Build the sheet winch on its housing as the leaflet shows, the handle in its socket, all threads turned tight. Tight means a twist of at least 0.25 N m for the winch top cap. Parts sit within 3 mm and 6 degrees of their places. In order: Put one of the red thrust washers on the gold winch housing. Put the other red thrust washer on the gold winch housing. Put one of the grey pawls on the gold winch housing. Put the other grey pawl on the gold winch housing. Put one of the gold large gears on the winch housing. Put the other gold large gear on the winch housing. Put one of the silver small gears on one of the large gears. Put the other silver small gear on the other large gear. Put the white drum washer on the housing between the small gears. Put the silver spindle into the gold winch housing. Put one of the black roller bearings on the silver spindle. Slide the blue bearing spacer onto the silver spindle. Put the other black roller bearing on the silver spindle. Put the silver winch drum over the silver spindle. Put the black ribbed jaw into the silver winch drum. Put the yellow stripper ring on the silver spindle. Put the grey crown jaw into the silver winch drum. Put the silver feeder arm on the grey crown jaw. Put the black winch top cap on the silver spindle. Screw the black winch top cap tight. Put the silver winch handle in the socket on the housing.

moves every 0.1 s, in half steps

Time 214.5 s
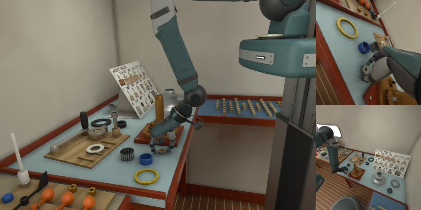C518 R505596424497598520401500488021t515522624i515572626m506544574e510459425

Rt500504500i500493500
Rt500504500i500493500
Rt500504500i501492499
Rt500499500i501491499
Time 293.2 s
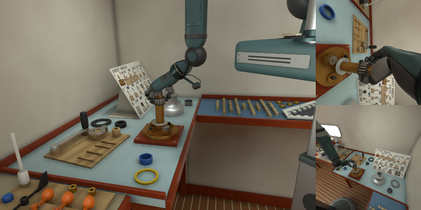C518 R504560461487581557402501478043t516517624i521575625m504574625e546427437

R502564501
R502562501
R501556498
R500548500
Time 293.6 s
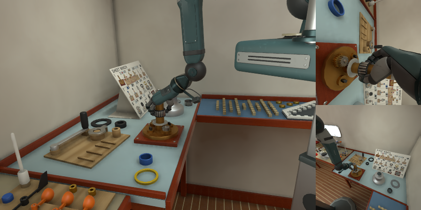C518 R504573461487581557402501478043t516517624i521575625m504574625e539439440

R502536501t500516498m500494498
R502524501
hold
hold
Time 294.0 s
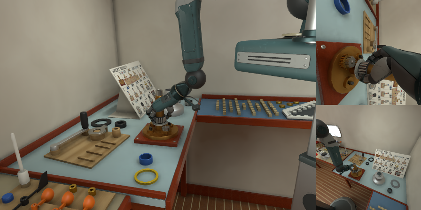C518 R504578461487581557402501478043t516517624i521575625m504574625e537445441

hold
R500500500t500508499i500494499m500497499
Rt500500499i500499500m500499500
Rt500498500i500502500m500502500
Rt500496500i500504500m500504500
Rt500492500i500510500m500511500
Rm500509500
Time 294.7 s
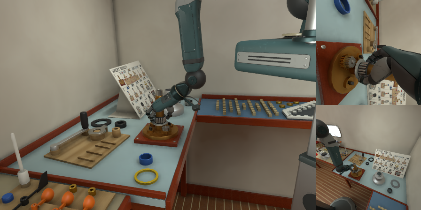C518 R504578461487581557402501478053t516512624i521580626m504579625e537445441

Rt500496500i500505500
hold
R500490500t500501500
R501476498499502502500
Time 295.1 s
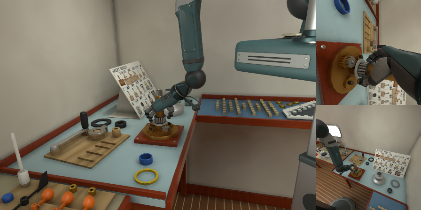C518 R504578461487581557402501478062t516508624i521585626m504585625e537444441

R501462494492506502500
R499456486485512502500
R496460476475518503500
R493470463464526506500t500499500
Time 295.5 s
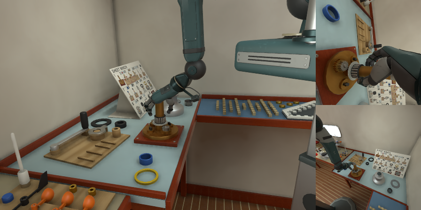C518 R504570458490586549401497486061t516509624i521585626m504585625e541435438

R488484450456532506500
R484496443455534508500
R480508438454534509500
R475516433455534512500
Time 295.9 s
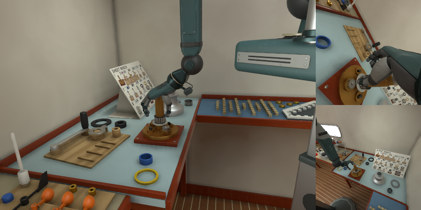C518 R501569446493597521401490512062t516508624i521585626m504585625e540432432

R474524428455534512500
R477532427455534512500
R478536430456534515500
R479538431457534516500
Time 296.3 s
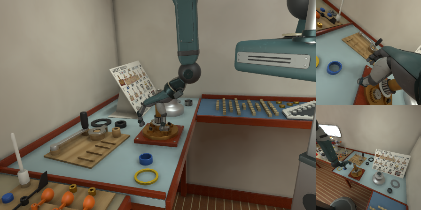C518 R496575430485599492408490539062t516508624i521585626m504585625e534439426

R484540431455532517500
R487542433455532517500
R491540443458530514500
R494532456466524510500
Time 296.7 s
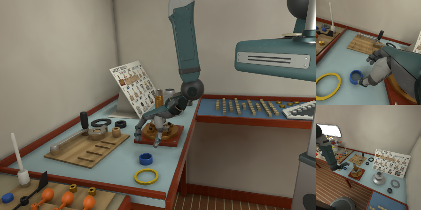C518 R492583416470590467421496561062t516508624i521585626m504585625e528451419

R499522471477516507500
R501510487
hold
R500498500500500500500
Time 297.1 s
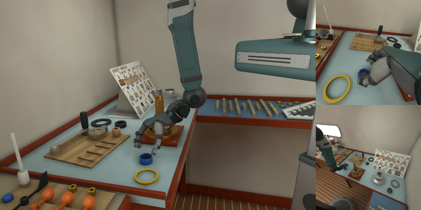C518 R492586412465585461425500566062t516508624i521585626m504585625e527455417

hold
R500506500
R499520497
R499530497
R499532497
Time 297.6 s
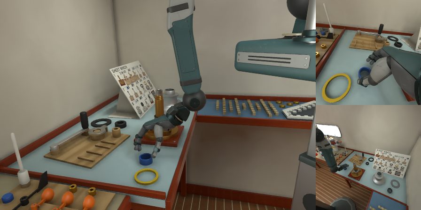C518 R492589412465585460425500566062t516508624i521585626m504585625e526459417

R501530498
R500526500500500500500
R500518500
hold
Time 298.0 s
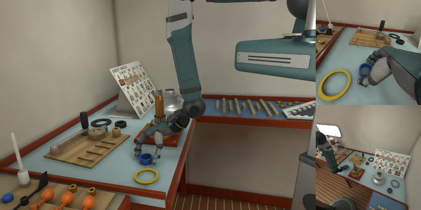C518 R492595411465585460425500566062t516508624i521585626m504585625e525464416

R502504501m500501500
Rt500506500i500495500m500495500
hold
Ri500495500
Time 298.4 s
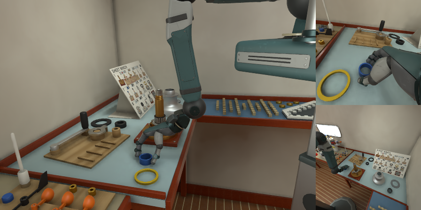C518 R491595412465585460425500566055t516512624i521581626m505583625e525464417

Rt499504500i500495500m500496501
Rt499504500i500495500m500495501
Rt500504500i500495500
Rt500504500i500495500m499495500
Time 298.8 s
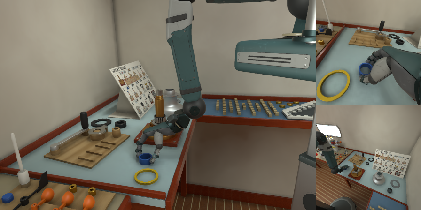C518 R491595412465585461425499566046t515517624i521575626m505579626e525464417

Rt500504500i500494500m499495500
Rt500499500i500500499m499495500
Rm499495500
Rm499495500
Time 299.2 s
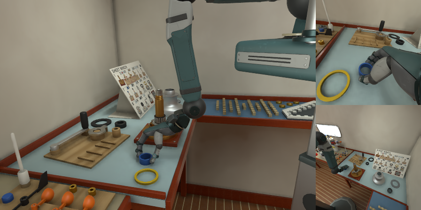C518 R491595412465585461425499566045t515516624i521575625m504575625e525464417

Ri500501500m500495500
Rm500495500
Rt500501500m499500500
Rt500508499i500497500m499499499
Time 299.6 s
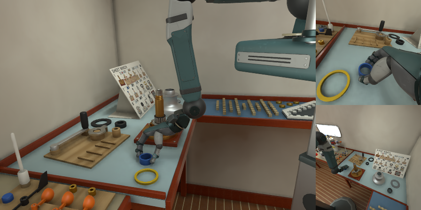C518 R491595412465585461425500566044t515515624i521575625m504573625e525464417

Rt501514498i499493499m500497499
Rt501517497i499491499m500495499
Rt501515498m500494499
Ri500490499m500492499
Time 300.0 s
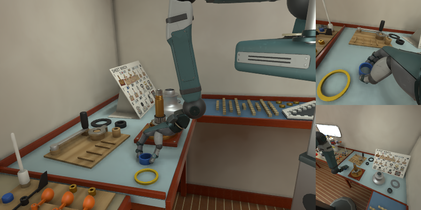C518 R491595412465585460425500566040t515519624i521574625m505574625e525464417

Ri500490498
hold
R501500498t501515497
R503486499
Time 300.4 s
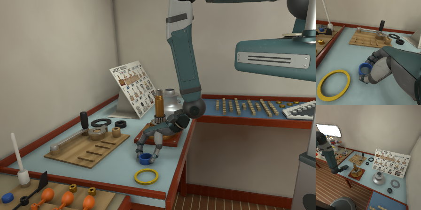C518 R492595412465585460425500566040t515518624i522573625m504573625e525464417

R502470501
R500450507500502500500t500511498i499495499m500496499
R501438517500504500500
R501424533499508497500
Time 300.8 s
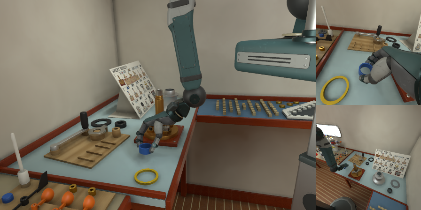C518 R492584414464585461427500568041t515518624i521573625m504573625e527455418

R503414549499512497500
R507402565499516497500t500512498i500494499m500495499
R510394579499520497500
R512392587499522497500t500513498i500493499
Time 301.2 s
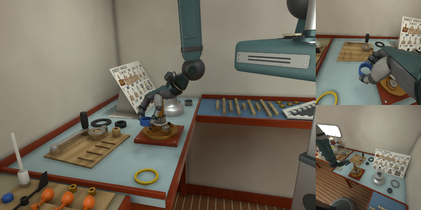C518 R493563429461585465436502576041t515518624i521573625m504573626e537434425

R517392590499522497500t500515497i500492498m500494498
R524396595499524497500t501516497i500491498
R531406599500524500500
R539434604502526504500
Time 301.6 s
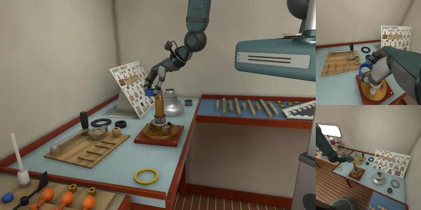C518 R498542448456586472450502586040t515518624i522573625m504573625e555414431

R543464602502526504500
R534492578502520504500
R524508548502512504500
R512510522502506501500
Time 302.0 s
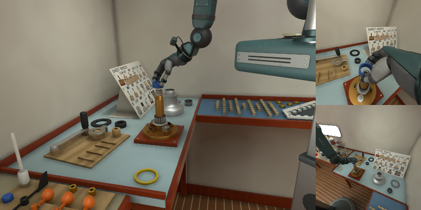C518 R505541462451585479461500592040t515518624i522573625m504573625e561412437

Rt500510499i499495500m501495499
hold
Ri499494499
R501502503
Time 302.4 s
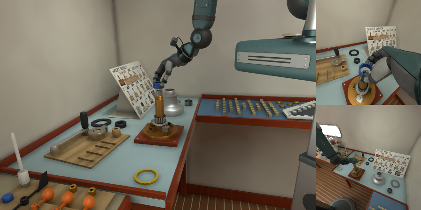C518 R505541462451585479461500592041t515518625i521573625m504573625e561412438

R501514503
R502528501
R502542501
R502546501
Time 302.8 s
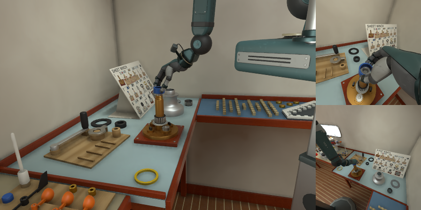C518 R505548463451585480461500592041t515517625i521573625m504573625e557417440

R500540500
R500530500
R502522501
R502514501
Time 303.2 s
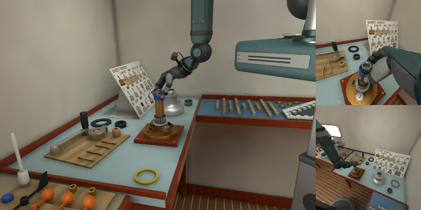C518 R505554463451585480461500592041t515517625i521573625m504573625e552423443

hold
hold
hold
R500514500
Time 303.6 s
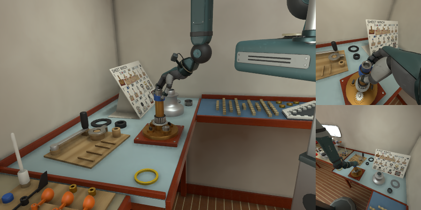C518 R505554463451585480461500592041t515517625i521573625m504573625e552424443

R500532500
R500548500
R500556500
R502552501t501513498i500494499
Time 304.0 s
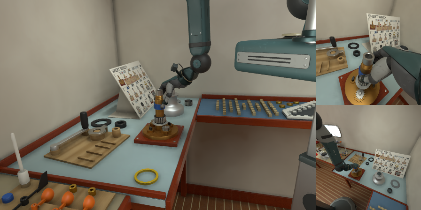C518 R505565462451585479461500592041t515517625i521573625m504573625e547432446

R502544501t501512498i500495499m500496499
R502532501
R502524501
R502512501
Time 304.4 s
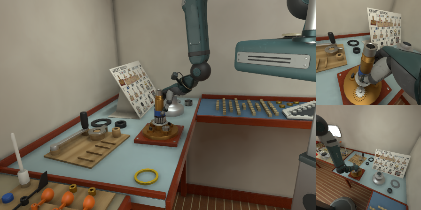C518 R505571463451585480461500592041t515518624i521573625m504573625e544439448

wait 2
Rt499508499i500496499m500497499
Rt500503500i500499500m500499500
Rt500499500i500501500m500501500
Rt500497500i500503500m500503500
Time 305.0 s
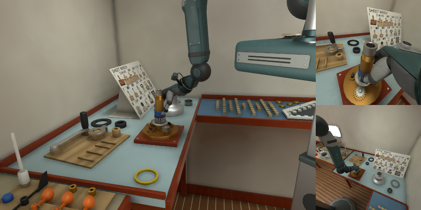C518 R505571463451585480461500592043t516517625i522574625m504574626e543440449

Rt500495500i500505500m500505500
Rt500492500i500509500m500510500
Rt500495500i500507500m500508500
Rm500504500
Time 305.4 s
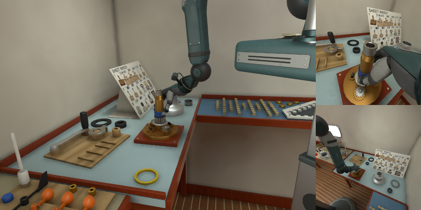C518 R505571463451585480461500592058t516510625i522582625m504583626e543440449

R500498500
R500484500
R502466501t500501500
R503452502
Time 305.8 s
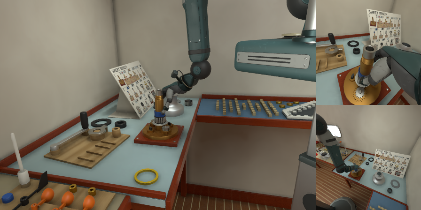C518 R505568463451585480461500592059t515510625i522583625m504583626e545437448

R503440502498502499500t500497500i500503500m500504500
R505424503
R507406504498502496500
R510392506498502496500
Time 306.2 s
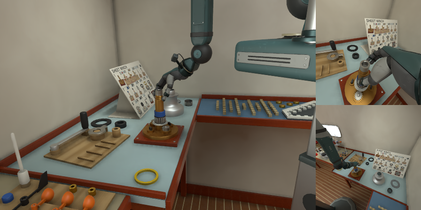C518 R506552464452585479463501593064t515507625i522586625m504587626e554421443

R512388512498504496500
R519406533495510492500
R529438560491516488500
R530482592490522486500
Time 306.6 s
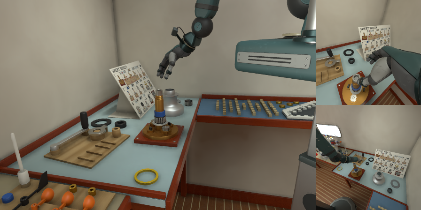C518 R510533470455587479469507595065t515507625i522586625m504587626e571405436

R530520615490526489500
R530544627494526491500
R532552628496524495500
R535554625498524496500
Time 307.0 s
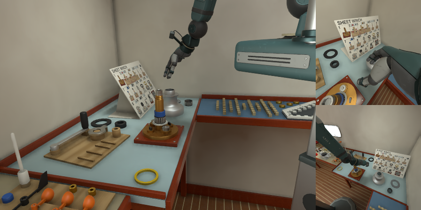C518 R516540494457589482488514598065t515507625i522586625m504587626e571411448

R538554625499522497500
R540556626502522501500
R543558625503522502500
R549558622505520503500
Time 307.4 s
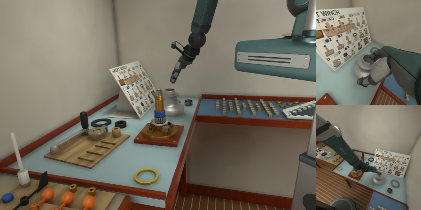C518 R523551519455589488503515599065t515507625i522586625m504587626e571423463

R553558620506520501500
R556558615507520504500
R559560614510520504500
R561564611511518505500
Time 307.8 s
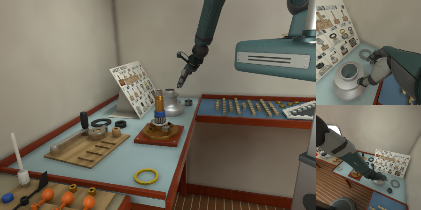C518 R533563543452588498517511598065t515507625i522586625m504587626e576438476

R564568605513518506500
R566570595516516505500
R563570584516514505500
R548560560511510505500
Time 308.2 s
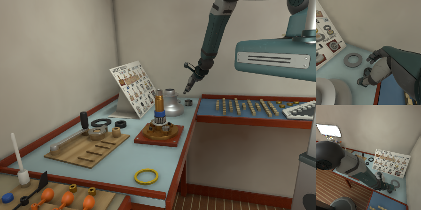C518 R546576564450586511528503596065t515507625i522586625m504587626e582457486

R531544538508508503500
R517524518
hold
hold
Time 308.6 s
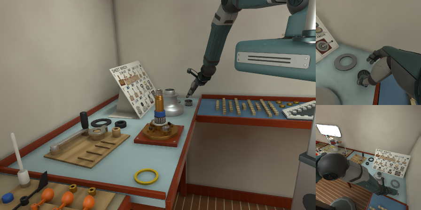C518 R550582569450585516531501595065t515507625i522586625m504587626e584464488

hold
R499518497
R496534495
R496544495502498501500
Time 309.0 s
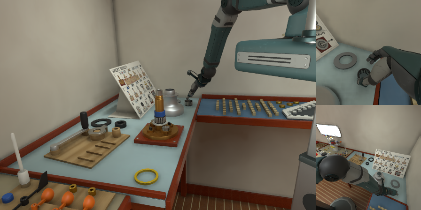C518 R549586568450585516531501595065t515507625i522586625m504587626e584467488

R497544498
R499538497
R499528497500500500500
R501516498
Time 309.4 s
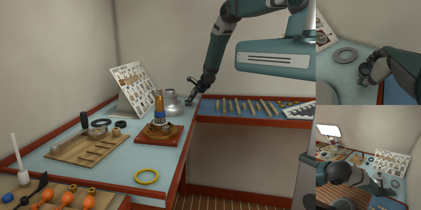C518 R549594568449585516530500595065t515507625i522586625m504587626e583475489

hold
hold
R500500500t500504500i499494500m500495500
hold
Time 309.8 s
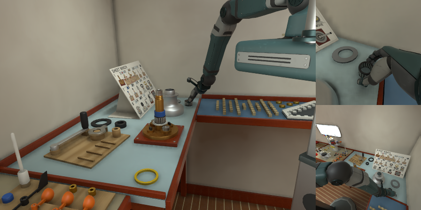C518 R549594568449585516530500595061t516509625i521583625m504585626e583476489

Rt500504500i500494500m500495500
Rt500504500i500495500m500495500
Ri500495500m500495500
Rt499504500i500495500m500495500
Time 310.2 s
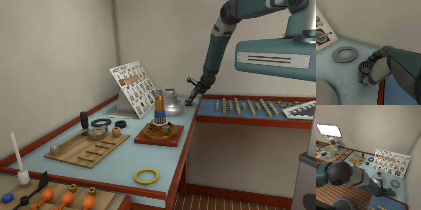C518 R549594568449585516530500595050t516513625i521577625m504578626e583476489

Rt499504500i500495500m500495500
Rt500504500i500495500m500494500
Rt500499500i500501500m500494500
Rt500503500i500499500m500499500
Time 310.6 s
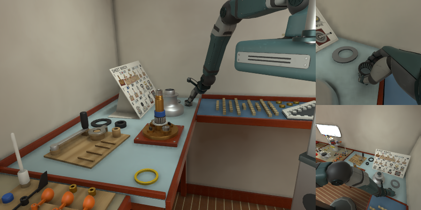C518 R549594568449585516530500595046t515513625i521575625m504573626e583476489

Rt500510499i500495499m500499499
Rt501517497i500491498m500497498
Rt501517497i500490498m500495498
Rt501517497i500489498m500493498
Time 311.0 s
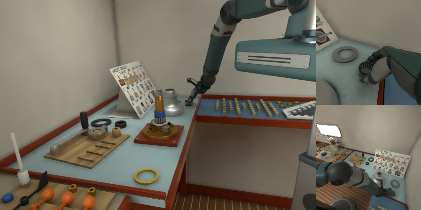C518 R549594568449585516530500595043t515516624i521574625m504574625e583476489

hold
Ri499489498
hold
R500498500
R500484500
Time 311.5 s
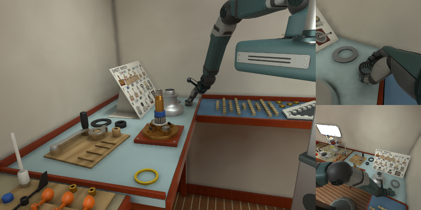C518 R549594568449585516530500595043t515516624i521573625m504574625e583476489

R499468497
R496454491
R494446482500498500500
R490438470500496500500
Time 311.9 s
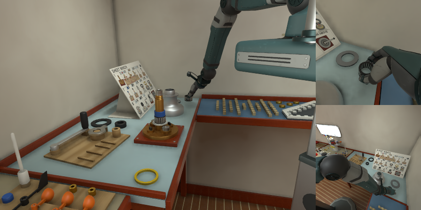C518 R548584565449585516529500596043t515516624i521573625m504574625e583467488

R483434455500494500500
R475428430500492500500
R467426412500488500500
R460422398500486500500
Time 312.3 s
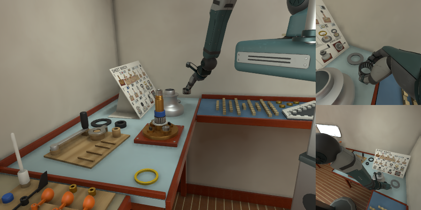C518 R543569550448585513523499597043t515516624i521573625m504574625e580449483

R457424391500484500500
R453428389500484500500
R451432390500482500500
R447434388500480500500
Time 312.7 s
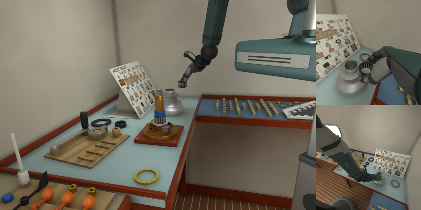C518 R534554528447585508511498599043t515516624i521573625m504574625e576431472

R444438385499478502500
R442446384497478501500
R439452382498476499500
R438460380498472499500
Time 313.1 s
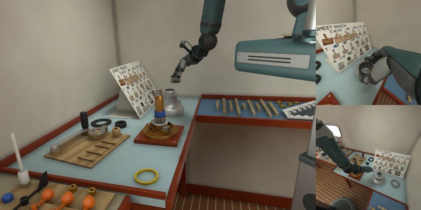C518 R524543504447585499495499600043t515516624i521573625m504574625e572418458

R437466377498472499500
R437474374497470501500
R437482374499470502500
R440494376500468500500
